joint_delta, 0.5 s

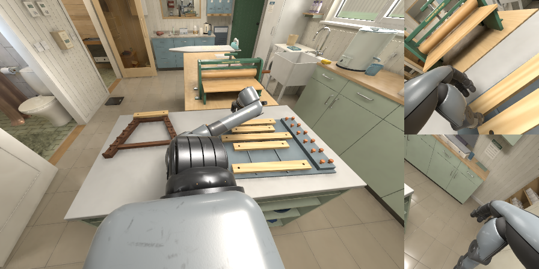R joints 80 53 -44 95 -117 94 -129, 586 -68 339, 0 0 -100, 100 0 0, 96, tips 17 -13 122, 29 106 123, 6 107 125, -18 107 121. L joints -13 46 28 100 13 -92 66, 350 702 95, 0 1 -100, -5 -100 -1, 45, tips 17 -16 124, 26 -77 125, 6 -78 125, -13 -40 66. Torso joints 710. Base. Head 83 45. Camera 60 81 587, 9 71 -70, 99 -12 0

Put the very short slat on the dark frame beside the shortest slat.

R501500501501501501501500 L629498370441464471565501t500500500i500500500m500500500r500499499 B500500500
